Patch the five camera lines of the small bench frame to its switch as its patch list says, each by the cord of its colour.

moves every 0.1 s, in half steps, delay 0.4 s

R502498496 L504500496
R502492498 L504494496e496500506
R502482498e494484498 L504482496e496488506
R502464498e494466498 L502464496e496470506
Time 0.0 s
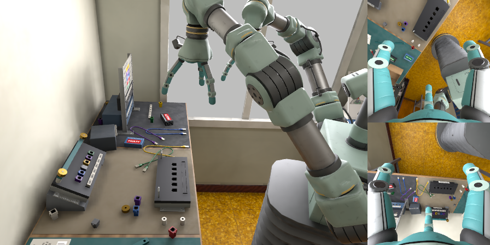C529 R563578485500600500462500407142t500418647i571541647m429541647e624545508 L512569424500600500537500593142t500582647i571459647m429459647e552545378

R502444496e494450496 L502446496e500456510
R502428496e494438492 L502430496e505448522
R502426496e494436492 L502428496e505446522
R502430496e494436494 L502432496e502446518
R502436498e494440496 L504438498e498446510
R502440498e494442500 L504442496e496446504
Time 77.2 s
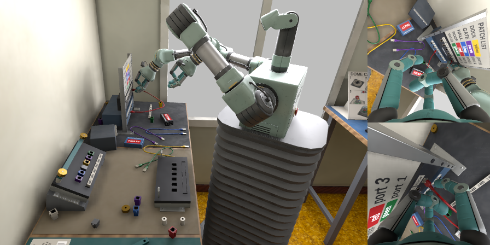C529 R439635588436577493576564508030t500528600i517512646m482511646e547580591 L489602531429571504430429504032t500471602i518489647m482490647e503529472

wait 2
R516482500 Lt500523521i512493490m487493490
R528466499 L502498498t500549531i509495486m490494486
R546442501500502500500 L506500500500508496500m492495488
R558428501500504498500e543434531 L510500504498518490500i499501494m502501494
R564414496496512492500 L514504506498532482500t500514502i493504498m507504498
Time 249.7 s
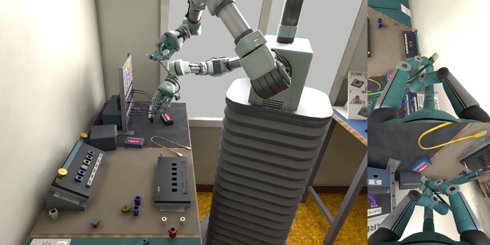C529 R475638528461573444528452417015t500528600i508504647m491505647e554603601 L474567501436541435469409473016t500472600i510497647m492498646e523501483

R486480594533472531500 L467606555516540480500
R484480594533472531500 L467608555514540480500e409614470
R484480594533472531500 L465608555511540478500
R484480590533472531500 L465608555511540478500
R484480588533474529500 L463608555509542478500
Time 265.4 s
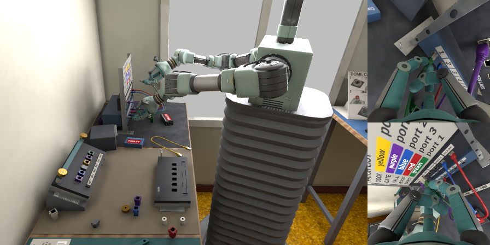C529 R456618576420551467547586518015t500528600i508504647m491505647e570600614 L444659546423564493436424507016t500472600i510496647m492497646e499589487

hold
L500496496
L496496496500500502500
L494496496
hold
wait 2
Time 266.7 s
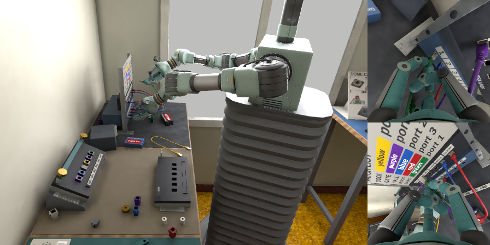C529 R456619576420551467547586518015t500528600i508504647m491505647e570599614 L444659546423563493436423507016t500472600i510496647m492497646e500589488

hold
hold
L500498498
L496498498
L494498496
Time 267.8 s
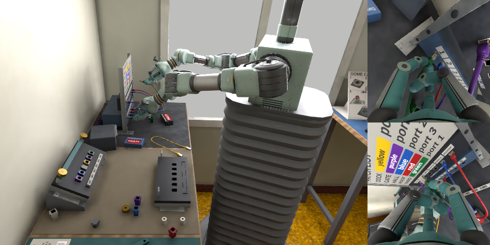C529 R456619576420551467547586517015t500528600i508504647m491505647e570599614 L444659546423563493436423507016t500472600i510496647m492497646e500589488

L508496496
hold
hold
hold
hold
hold
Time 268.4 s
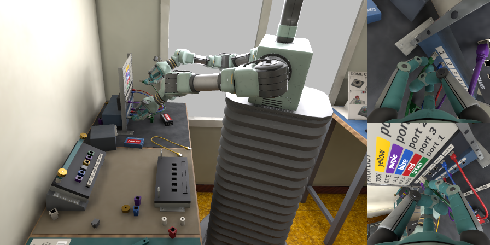C529 R456619576420551467547586518015t500528600i508504647m491505647e570599614 L444659546423563493436423507016t500472600i510496647m492498646e499589488

L500498498
L498498496498500500500
L496498496
L494496496
hold
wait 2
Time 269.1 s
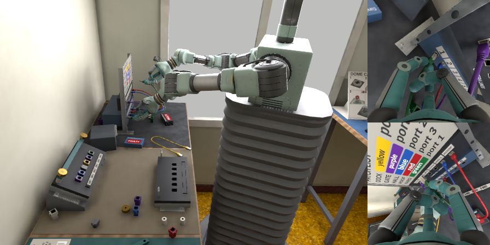C529 R456619576420551467547586518015t500528600i508504647m491505647e570599614 L444659546423564493436423507016t500472601i510496647m492497646e499589488

L504496496
L508496496
hold
hold
hold
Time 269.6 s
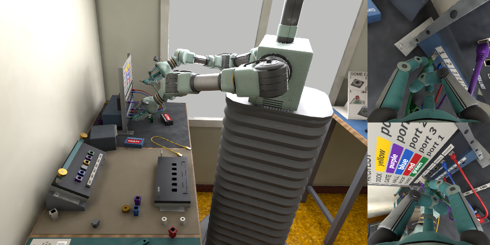C529 R456618576420551467547586518015t500528600i508504647m491505647e570599614 L444659546423563493436423508016t500472600i510496647m492497646e500589488

L506496496500502500500
hold
hold
hold
L498498496
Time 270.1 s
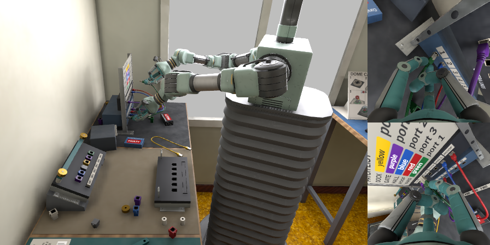C529 R456619576420551467547586518015t500528600i508504647m491505647e570599614 L444659546423563493436423508016t500472601i510496647m492498646e500589488

L496496496500498502500
L494496496
L492496496
hold
hold
hold
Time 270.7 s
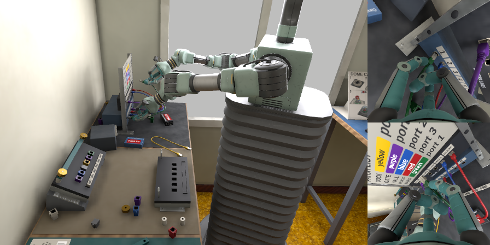C529 R456619576420551467547586518015t500528600i508504647m491505647e570599614 L444659546423563494436423508016t500472600i510496647m492497646e499589487

hold
L504496496
L508496496
L510496496
hold
L506496498500500498500
hold
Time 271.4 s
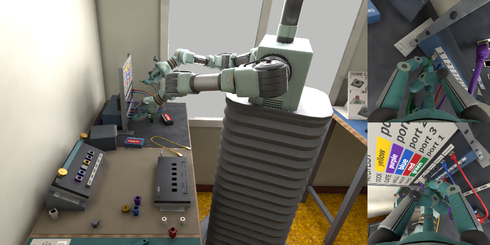C529 R456619576420551467547586518015t500528600i508504647m491505647e570599614 L444659546422563493437423508016t500472600i510496647m492497646e500589488

L504496498
hold
hold
L500496496500502502500
L498498496
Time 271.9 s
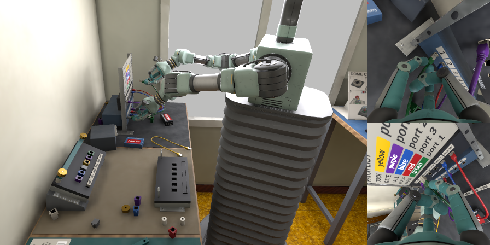C529 R456619576420551467547586518015t500528600i508504647m491505647e570599614 L444659546423563493436423507016t500472600i510496647m492498646e499589488

L496496496
L494496496
hold
hold
hold
L504498494
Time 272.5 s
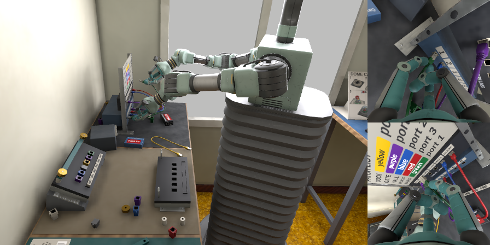C529 R456619576420551467547586518015t500528600i508504647m491505647e570599614 L444659546422563494437423508016t500472600i510496647m492497646e499589487

L508496496
hold
L508496496
hold
hold
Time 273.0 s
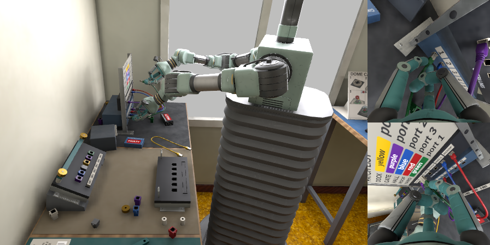C529 R456619576420551467547586518015t500528600i508504647m491505647e570599614 L444659546422563494437423508016t500472601i510496647m492497646e499589487

hold
hold
L500498496
L496498496
L494498496
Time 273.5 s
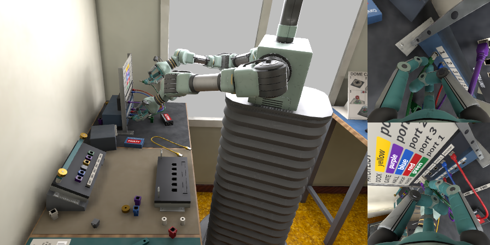C529 R456619576420551467547586518015t500528600i508504647m491505647e570599614 L445659546422563494437423508016t500472600i510496647m492497646e499589487

L492496496
hold
hold
hold
L502496496
L506496496
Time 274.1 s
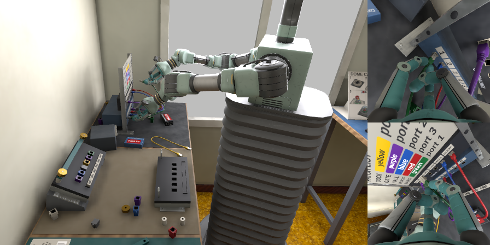C529 R456619576420551467547586518015t500528600i508504647m491505647e570599614 L444659546422563494437423508016t500472601i510496647m492497646e499589487

L508496496
hold
hold
hold
hold
hold
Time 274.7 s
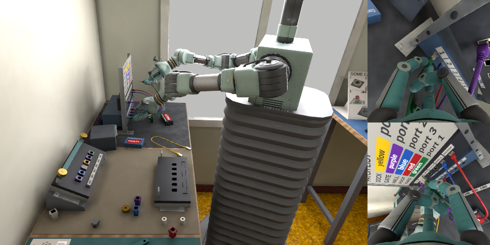C529 R456619576420551467547586518015t500528600i508504647m491505647e570599614 L444659546422563494437423508016t500472600i510496647m492498646e499589487

L500498496498500502500
L498498496
L496498496
L494496496
hold
hold
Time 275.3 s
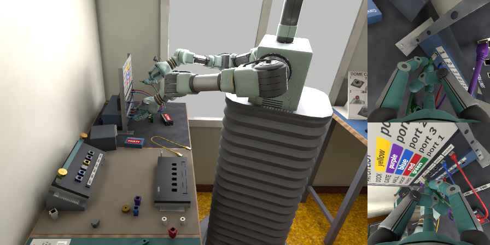C529 R456619576420551467547586518015t500528600i508504647m491505647e570599614 L444659546422562493437423508016t500472601i510496647m492497646e499589487

hold
hold
L496496496
hold
hold
L498494496t500500499
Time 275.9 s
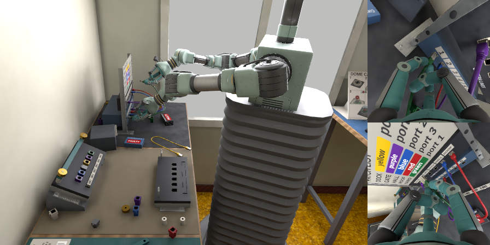C529 R456618576420551467547586517015t500528600i508504647m491505647e570599614 L444659546422562493438422509016t500472600i510496647m491497646e500589488

hold
hold
Lt500500501
Lt500500502
hold
L502496494
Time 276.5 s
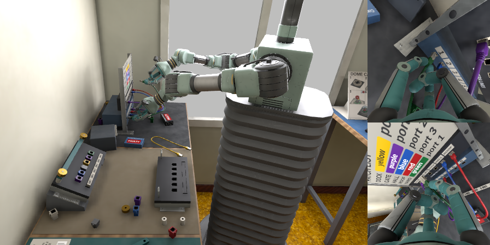C529 R456618576420551467547586518015t500528600i508504647m491505647e570599614 L444659546422562493438422509016t500472600i510496647m491497646e500590488

L506496494
L508496494
hold
hold
hold
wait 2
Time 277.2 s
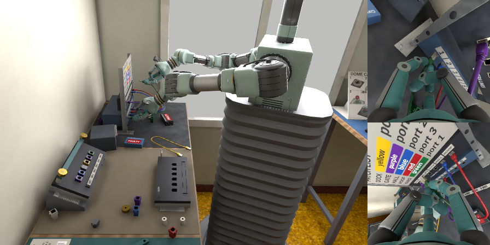C529 R456619576420551467547586518015t500528600i508504647m491505647e570599614 L444659546422562493438422509016t500472601i510496647m491498646e500589487

L500498496498502500500
L498498496
L496498496496502500500
L494496496
hold
L496496496500500500500
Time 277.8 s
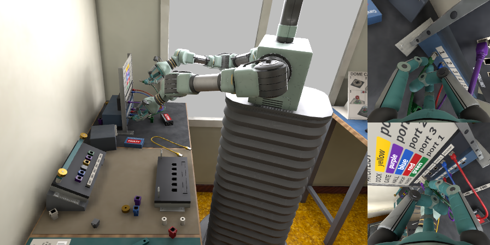C529 R456619576420551467547586518015t500528600i508504647m491505647e570599614 L444659546422562493438422509016t500472601i510496647m491498646e499589487

hold
hold
hold
hold
hold
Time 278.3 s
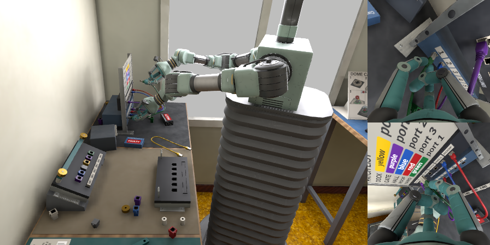C529 R456618576420551467547586517015t500528600i508504647m491505647e570599614 L444659546422562493438423511016t500472601i510496647m491498646e500589488

L498494496
hold
hold
L502496494
L508496494
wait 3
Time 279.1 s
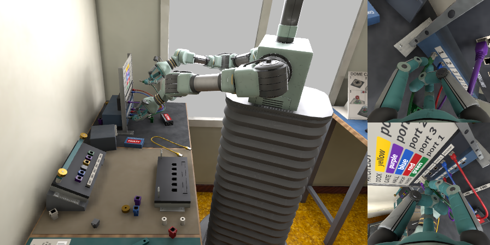C529 R456619576420551467547586518015t500528600i508504647m491505647e570599614 L444659546422562493438423511016t500472601i510496647m491497646e500589488

hold
hold
L502498498
L500498498498502502500
hold
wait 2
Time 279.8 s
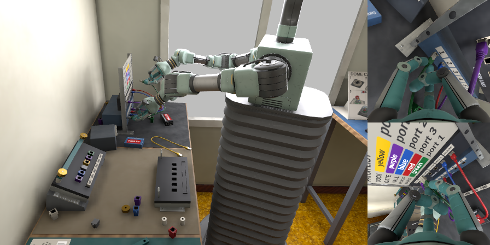C529 R456619576420551467547586518015t500528600i508504647m491505647e570599614 L444658546422562493438422510016t500472601i510496647m491498646e499589487

L498496496
L494496496
hold
hold
hold
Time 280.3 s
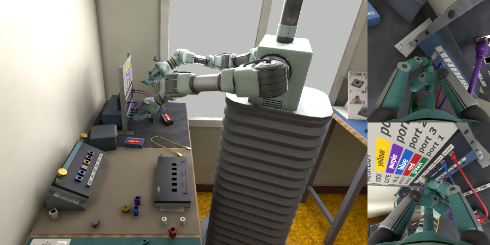C529 R456619576420551467547586518015t500528600i508504647m491505647e570599614 L444659546421561493438422512016t500472601i510496647m491498646e500590487

hold
L492494492
L488492492
hold
L490492492
L492492492502500500500
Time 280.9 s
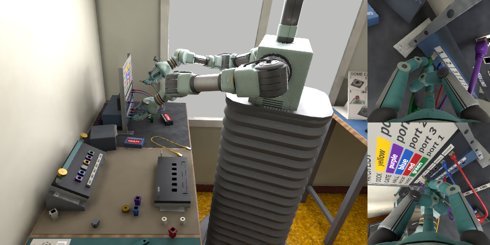C529 R456618576420551467547586517015t500528600i508504647m491505647e570599614 L444659546421561494439422512016t500472601i510496647m491498646e500590488

hold
hold
hold
hold
L488492492500498500500
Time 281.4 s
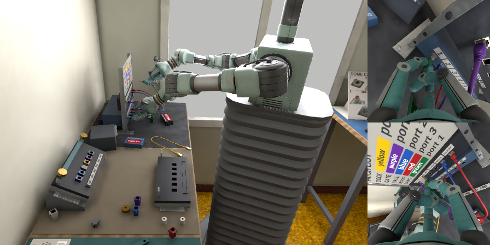C529 R456618576420550467547586518015t500528600i508504647m491505647e570599614 L443658546421561494438422512016t500472601i510495647m491497647e500589487

L482490490500496500500
L480490490
hold
hold
L486492490500498502500
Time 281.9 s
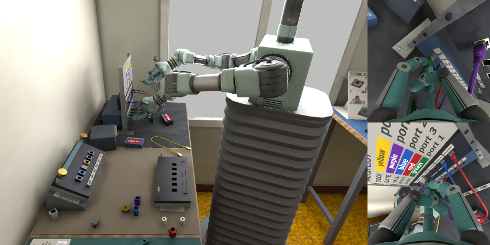C529 R456618576420551467547586518015t500528600i508504647m491505647e570599614 L443658546421562494438422512017t500472601i509495647m491496647e499589487

hold
hold
L482492488
L476490489502498502500
hold
hold
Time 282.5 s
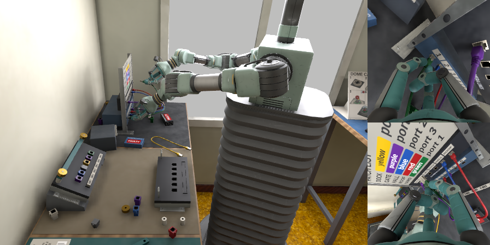C529 R456618576420550467547586518015t500528600i508504647m491505647e570599614 L442658546421562494438422511018t500472601i509493647m491495647e499589487

L478492487t500500501
Lt500500499
Lt500500498
hold
hold
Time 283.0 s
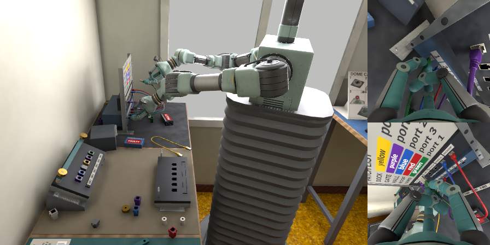C529 R456618576420550467547586517015t500528600i508504647m491505647e570599614 L441657546421561494439422510018t500472601i510492647m491494647e499589487

Lt500500501
hold
L492494490
L498496494
L504498496e506500512
L506500498e508500514
L506500498
L506498498
hold
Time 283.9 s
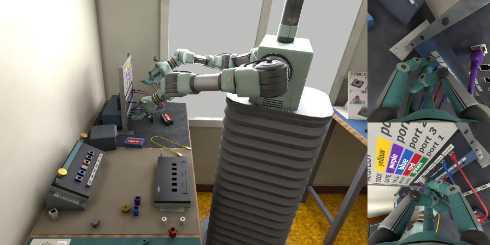C529 R456618576420551467547586517015t500528600i508504647m491505647e570599614 L441658546421561494439422510018t500472600i509493647m491494647e499589487

hold
hold
hold
Lt500500501i507496500m493496500
Lt500500502
Li507496499
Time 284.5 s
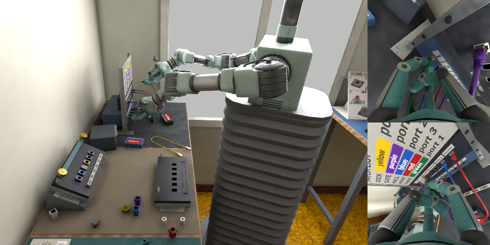C529 R456619576420551467547586518015t500528600i508504647m491505647e570599614 L441658546421561494439422510016t500472600i509495647m491497647e499589488

Li508495500m493495499
Lt500501498i503498500m492494500
Li501499501m492495502
Lm494496503
Lm496496503
hold
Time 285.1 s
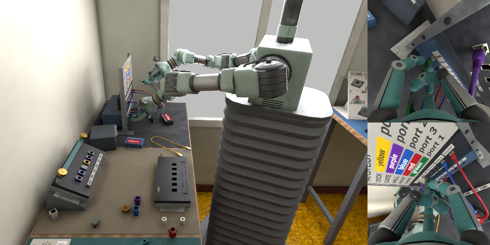C529 R456618575420551467547586518015t500528600i508504647m491505647e570599614 L441658546421561494439421510024t500472602i517491646m488496645e499589488

Lt500500501m497496502
Lt500499501
Lt500499501i500499499
Lt500499502
hold
Lt500500501
hold
L508496498
L520486500
R502498496 L536474501
R504502484502504494500 L558456503m497497501
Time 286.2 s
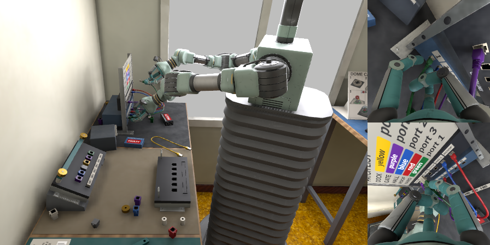C529 R456619576420551467547586518015t500528600i508504647m491505647e570599614 L441658546421561494439421510028t500471602i518489646m485493646e499589488

R507506470504510488500 L572442496
R511512448506520480500 L578428478502502498500
R512516432505528472500 L573424450504506496500
R510522420507534468500 L556424415506510492500e440428409
R506526416507538466500 L541426383508514490500
R496534418509536468500 L529430363510516488500
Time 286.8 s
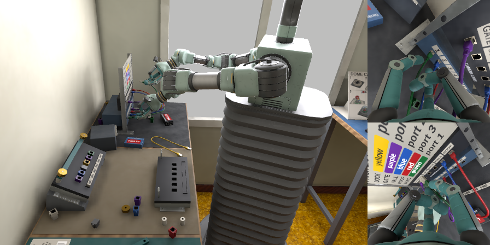C529 R456619574421552469550585517015t500528600i508504647m491505647e569599614 L448653547421561494439422510031t500471602i518489646m483490647e498585487

R484542426507534470500 L525432355510518486500
R469550447505524478500 L523436361510518486500
R453552467 L521440375508516488500
R450542485502506494500 L518452400506512490500
R452530493 L514464428504510492500
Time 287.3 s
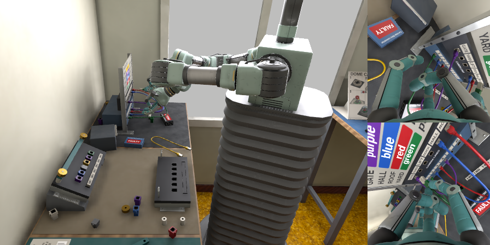C529 R457625561428569487568573508015t500528600i508504647m491505647e557599606 L459640532424565502436424511031t500472602i518489646m482490647e487572469

R468514499 L509478458
L505488478
L504494492
hold
hold
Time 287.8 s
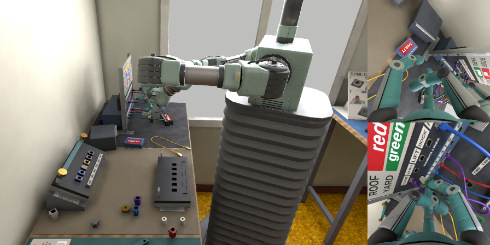C529 R450634554435576496576565503015t500528600i508504647m491505647e547600595 L462630510430570513431429514031t500471602i518489646m482490647e481562441

hold
hold
hold
R502498502
hold
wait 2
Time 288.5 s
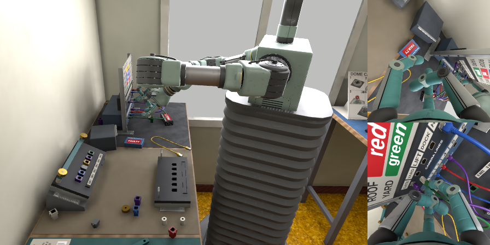C529 R447635554435576496576565503015t500528600i508504647m491505647e545600593 L463628507431571514431429515031t500471602i518489646m482490647e481562437

hold
R496494498500502500500
R492494498500504500500
R486494496
R486496498
hold
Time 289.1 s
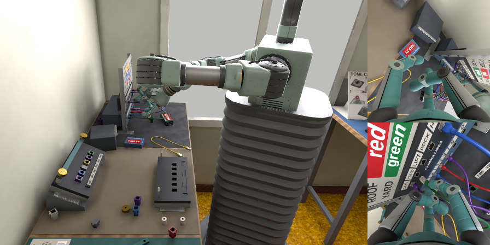C529 R447635555435576496576565503015t500528600i508504647m491505647e545600593 L463628507431571514431429515031t500471602i518489646m482490647e481562438

hold
hold
hold
R500496498 L502496500
R496496498498500502500
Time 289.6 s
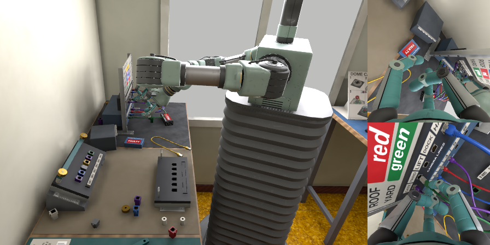C529 R444635555435576497576565501015t500528600i508504647m491505647e544600592 L463628507431571514431429515031t500471602i518489646m482490647e481562438

R492496498
R492496498
hold
hold
hold
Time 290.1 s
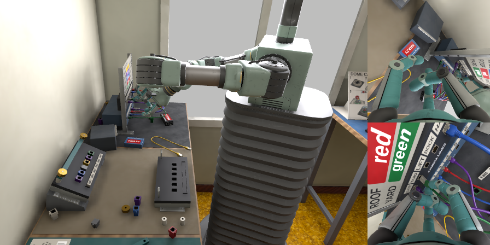C529 R444635555435576497576565501015t500528600i508504647m491505647e543599591 L463628507431571514431429515031t500472602i518489646m482490647e481562438

hold
R504496500
R510496500502500498500
hold
hold
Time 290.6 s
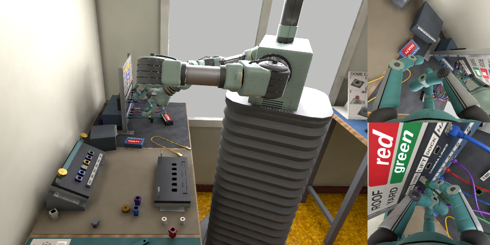C529 R443635555434575496575566501016t500528600i508505647m491506647e543599591 L463628508431571514431429515031t500471602i518489646m482490647e481561438

hold
hold
hold
hold
R500498500
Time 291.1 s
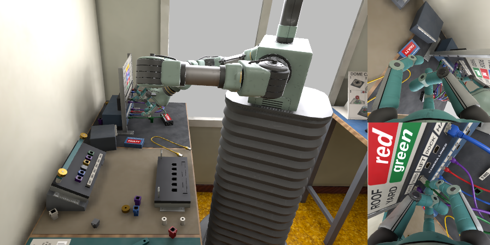C529 R444635555435576497576565501016t500528600i508506647m491506647e543599591 L463628507431571514431429515031t500471602i518489646m482490647e481561437

R498498498
R494496498
R494496498
hold
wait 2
R496496498500502500500
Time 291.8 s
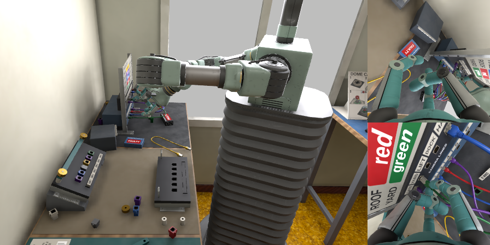C529 R443635554435576497576565501016t500528600i508506647m491506647e543599591 L463628507431571514431429515031t500471602i518489646m482490647e481561437

R492494498
hold
hold
Rt500500501
Rt500501502
hold
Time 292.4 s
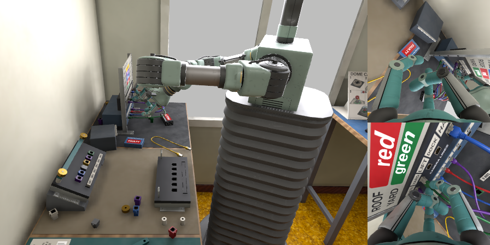C529 R442635555435576497576565501016t500528600i508506647m491507647e542599590 L463628508431571514431429515031t500471602i518489646m482490647e481561438

hold
R494496496498502502500t500499498m516496491
R492494494i483497491
R488494492498504502500
R488494492
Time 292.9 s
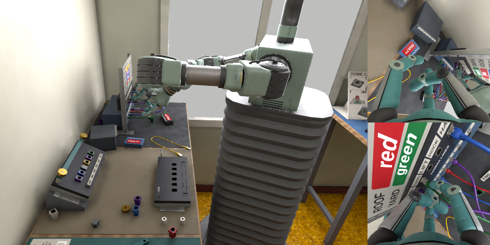C529 R442634555435576497576565501017t500528602i508507647m491508647e541598589 L463628508431571514431429515031t500472602i518489646m482490647e481562438

hold
hold
hold
R488496498500496502500
R484494500500492502500
